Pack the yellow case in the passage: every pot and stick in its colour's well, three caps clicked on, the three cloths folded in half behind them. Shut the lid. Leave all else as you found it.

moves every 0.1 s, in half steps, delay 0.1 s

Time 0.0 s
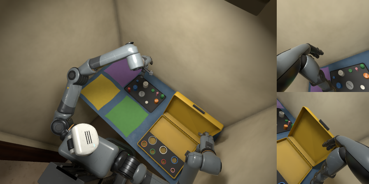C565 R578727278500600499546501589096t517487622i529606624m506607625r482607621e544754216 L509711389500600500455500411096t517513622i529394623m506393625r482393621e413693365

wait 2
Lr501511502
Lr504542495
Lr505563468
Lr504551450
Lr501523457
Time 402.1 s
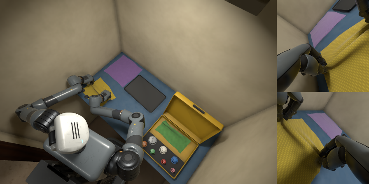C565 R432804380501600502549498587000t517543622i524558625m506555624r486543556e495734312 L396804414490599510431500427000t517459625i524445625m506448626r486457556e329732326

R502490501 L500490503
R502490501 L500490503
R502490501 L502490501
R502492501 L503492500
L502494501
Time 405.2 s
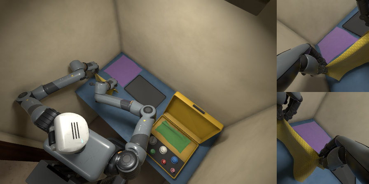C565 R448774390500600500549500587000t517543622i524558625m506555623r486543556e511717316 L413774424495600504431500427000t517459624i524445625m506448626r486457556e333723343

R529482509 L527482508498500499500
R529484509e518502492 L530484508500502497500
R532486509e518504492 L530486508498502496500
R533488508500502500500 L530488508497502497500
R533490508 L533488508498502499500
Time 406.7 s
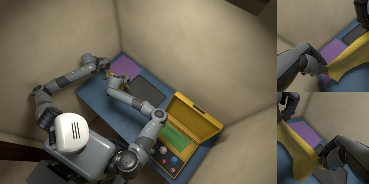C565 R471768396500600500552500585000t517543622i524558625m506555623r486543556e524715311 L435768429500600500428500431000t517459624i524445625m506448626r486457556e348728356

hold
hold
R501500498
hold
hold
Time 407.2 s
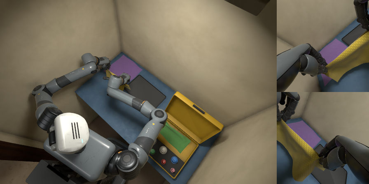C565 R471768396500600500552500585000t517543622i524558625m506555623r486543556e524715311 L435768429500600500428500431000t517459624i524445625m506448626r486457556e348728356

hold
hold
hold
hold
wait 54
Re489536491
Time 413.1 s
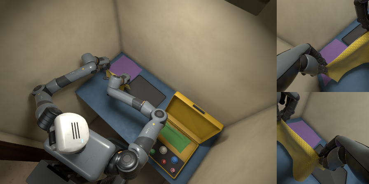C565 R471768396500600500552500585000t517543622i524558625m506555623r486543556e524715311 L435768429500600500428500431000t517459624i524445625m506448625r486457556e348728356

Re476574479
R500500500e463590473
Re453586472
Re447578472
R500502500501500498500e440570471
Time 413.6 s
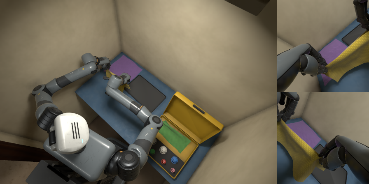C565 R471768396499600500552501585000t517543622i524558625m506555623r486543556e517732306 L435768429500600500428500431000t517459624i524445625m506448625r486457556e348728356

Re434564472
Re427556474
R501502498e426548475
Re452526485
hold
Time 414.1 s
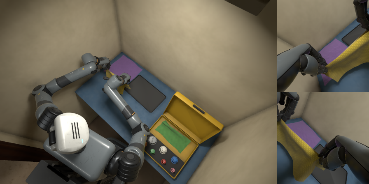C565 R471768396499600500552501585000t517543622i524558625m506554623r486543556e497749298 L435768429500600500428500431000t517459624i524445625m506448625r486457556e348728356

hold
hold
hold
L498500499
hold
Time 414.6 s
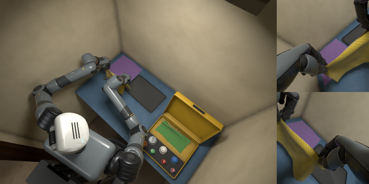C565 R471768396500600500552500585000t517543622i524558625m506554623r486543556e497749298 L435768429500600500428500431000t517459624i524445625m506448625r486457556e348728356

hold
hold
hold
hold
hold
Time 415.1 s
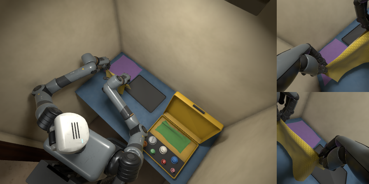C565 R471768396500600500552500585000t517543622i524558625m506554623r486543556e497749298 L435768429500600500428500431000t517459624i524445625m506448625r486457556e348728356

hold
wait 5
R504500498 L503500497
R508500494e515498498 L508500494
R513500488e527498494 L515500489
R519498485e532500491 L519498485
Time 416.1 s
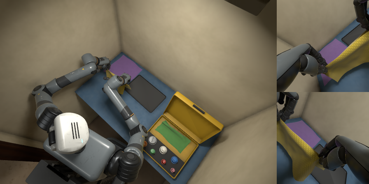C565 R471768395500600500552500585000t517543622i524558625m506554623r486543556e498749298 L436768428500600500428500431000t517459624i524445625m506448625r486457556e348728356

R526498480e536500486 L526498480
R530498475e533504481 L531500474
R536500471e529510473 L536500471
R542500468500502500500e528514468 L540498466500502500500
R546500463 L546498463
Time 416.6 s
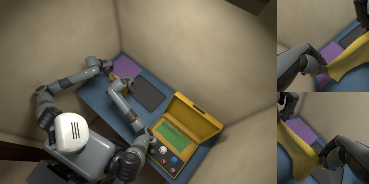C565 R478768390500600500552500585000t517543622i524558625m506554623r486543556e507750293 L443768423500600500428500431000t517459624i524445625m506448625r486457556e351730356

R546500463 L546500463
R547500464 L546500463
R546498463 L547498462
R546498463500502500500 L547498462
R546500463 L546500463
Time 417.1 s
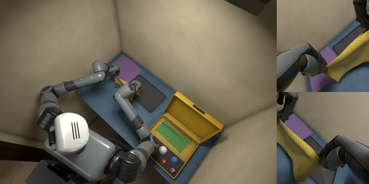C565 R492768379500600501553500585000t517543622i524558625m506554623r486543556e515754280 L457768412499600500427500432000t517459624i524445625m506448625r486457556e359735358

R549500463 L546498463500502497500
R547500462e528502458 L546500463
R546500463498502499500e527500460 L547500462
R546500463 L547498462
R546500463 L546498460
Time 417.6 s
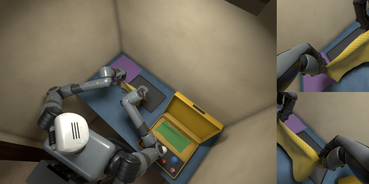C565 R504768369500600500554500584000t517543622i524558625m506554623r486543556e522755269 L469768402500600500427500432000t517459624i524445625m506448625r486457556e367740359

R544498462 L544498462
R544498462500502500500 L544500462
R544500462 L544500462
R544500459 L544500459
R544500459 L544498459500502500500
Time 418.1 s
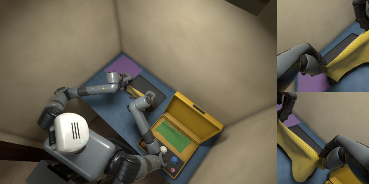C565 R515768360500600500555500584000t517543622i524558625m506554623r486543556e525755259 L480768392500600500426500432000t517459624i524445625m506448625r486457556e375742359

R541500459e515490449 L544498459
R543500458 L543500458
R543500458 L543500458
R543500458 L541500456500502500500
R541498459500502500500 L541500456
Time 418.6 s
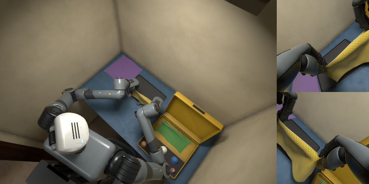C565 R528768347500600500555500584000t517543622i524558625m506554623r486543556e528753242 L493768380500600500426500433000t517459624i524445625m506448625r486457556e388745359

R541498459 L540500458e538500499
R541500456 L540498458
R541500456 L540498458500502500500
R541500456 L541500456
R538500456 L540500455
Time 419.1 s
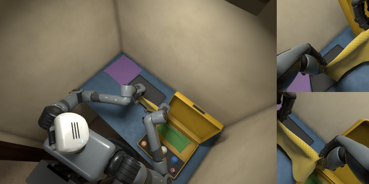C565 R538768337500600500556500583000t517543622i524558625m506554623r486543556e528750231 L503768370500600500425500434000t517459624i524445625m506448625r486457556e397745358

R537502455 L538502454498502499500
R537502455500502497500 L538500454
R537502455 L535500454
R535500454 L534500452
R535502451e488480453 L535502451501502498500
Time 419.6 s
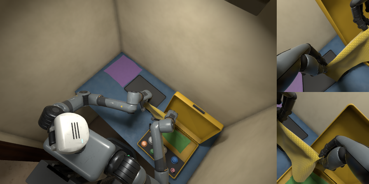C565 R548768325501600500556499583000t517543622i524558625m506554623r486543556e526747218 L513768357500600499424500435000t517459624i524445625m506448625r486457556e408746354

R534502450 L535502451e537484500
R532504451500502500500 L532504448e537474509
R531504450 L531504450e538482499
R529504449 L528504450
R529504449 L529502449
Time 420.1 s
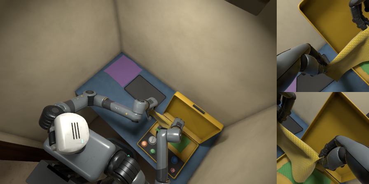C565 R558769310500600500557500582000t517543622i524558625m506554623r486543556e520741204 L523769343500600500424500435000t517459624i524445625m506448625r486457556e420743352

R529504449 L528502447500502500500
R529504449 L528504447
R528504447 L528504447
R526504449500502500500 L528504447
R525504450 L525504447e534482485
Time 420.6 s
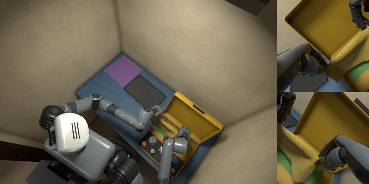C565 R565770298500600500557500582000t517543622i524558625m506554623r486543556e514738197 L530770330500600500423500436000t517459624i524445625m506448625r486457556e428742346

R525504453 L525504450e535470496
R523504459 L521504458e534468501
R519504463 L519504463498502499500e528472501
R516502469 L515502471e524476500
R513502477 L513500477e521480497
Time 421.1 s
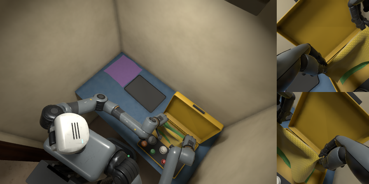C565 R572771285500600500558500582000t517543622i524558625m506554623r486543556e508735191 L537771317501600500423501436000t517459624i524445625m506448625r486457556e438735344

R509502484 L507500483e515484498
R505500488 L505500488e510486501
Le506490502
hold
hold
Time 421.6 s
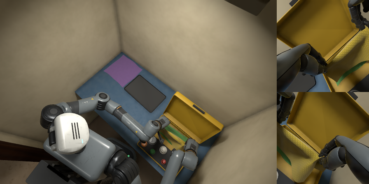C565 R574772281500600500558500582000t517543622i524558625m506554623r486543556e507734190 L539771314501600500423501436000t517459624i524445625m506448625r486457556e440732344

L500500500499500502500
R500500500
hold
hold
hold
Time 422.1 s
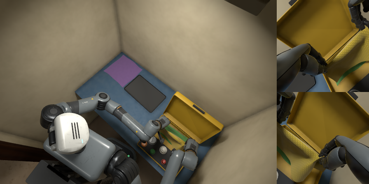C565 R574772281500600500558500582000t517543622i524558625m506554623r486543556e507734190 L539771314500600499423500436000t517459624i524445625m506448625r486457556e440731344

hold
hold
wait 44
R498502499 L498500499
R495502496 L495502496e503490508
R492504491 L492504493e502486513
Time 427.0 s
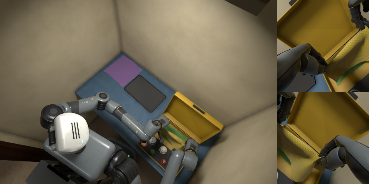C565 R574772281500600500558500582000t517543622i524558625m506554623r486543556e506734190 L538772314500600499423500436000t517459624i524445625m506449625r486457556e440731344

R491506489 L491502492e505486510
R489510488 L489504488e501490508
R488510487 L489506488e501490508
R489514488 L489508491e502490507
R491516489 L489508491e502490507
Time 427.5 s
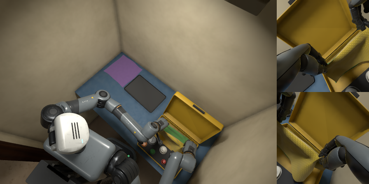C565 R571774278500600500558500582000t517543622i524558625m506554623r486543556e503734188 L536773311500600500423500436000t517459624i524445625m506449625r486457556e441728346

R492518493 L491510492e502488507
R495518496 L492514493e503490505
R495520496 L497514495e505488504
R497520497 L498516496e505488504
R497520497 L497516497e505488504
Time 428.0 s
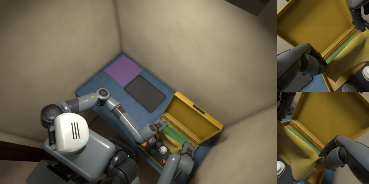C565 R569779276500600500558500582000t517543622i524558625m506554623r486543556e499734188 L534776309500600500423500436000t517459624i524445625m506449625r486457556e442725348

R498520499 L496516499e505490504
R498518499 L498514499e505490504
R498516499 L498514499e506488502
R498512499 L498510499e506486502
R498508499 L497506500e505486504
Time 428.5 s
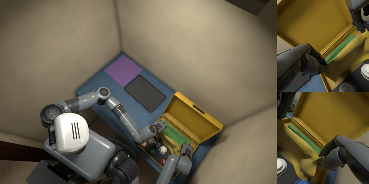C565 R569784276500600500557500582000t517543622i524558625m506554623r486543556e498735188 L534780309500600500423500436000t517459624i524445625m506449625r486457556e442722349

R498504499
L500500500
R500500500
hold
hold
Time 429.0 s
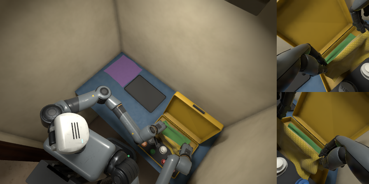C565 R569785276500600500557500582000t517543622i524558625m506554623r486543556e497736188 L534781309500600500423500436000t517459624i524445625m506449625r486457556e443721350

hold
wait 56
R502502501 L500502503e504492501
R503504503 L502504504e506486502
R506506505 L505506507e510482501
R508510509 L508510509e507484501
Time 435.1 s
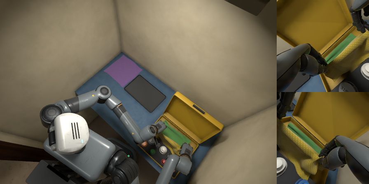C565 R569785276500600500557500582000t517543622i524558625m506554623r486543556e498736188 L534781309500600500423500436000t517459624i524445625m506450625r486457556e444719350

R509512511 L509512511
R511512512 L511512509
R509512511 L509514511
R509512511 L509514511
R511512509 L509512511
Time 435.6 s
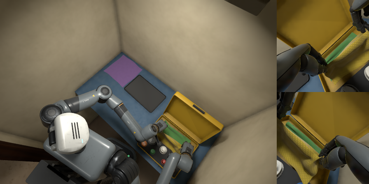C565 R572789279500600500557500582000t517543622i524558625m506554623r486543556e501738191 L537785312500600500423500436000t517459624i524445625m506450625r486457556e445718349

R512512511 L509512508
R511512512 L509512511
R509512511 L509512511
R509512511 L509514511
R511512509 L509514511
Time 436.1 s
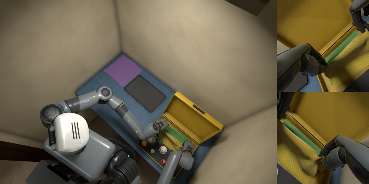C565 R575792282500600500557500582000t517543622i524558625m506554623r486543556e504741194 L539788315500600500423500436000t517459624i524445625m506450625r486457556e445719348

R511512509 L509512511
R509512511 L511512509
R509514511500502500500 L511512509
R511512512 L509512511
R509512511 L508512512
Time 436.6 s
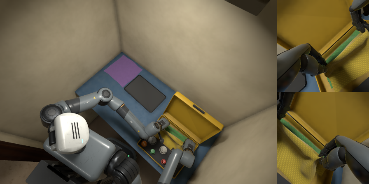C565 R577795285500600500558500582000t517543622i524558625m506554623r486543556e506742197 L542791317500600499423500436000t517459624i524445625m506450625r486457556e446720346

R511512512 L511512512
R512512511 L509512511
R509512511 L509514511
R509512511 L511514509
R509512511501502498500 L511512512e508498491
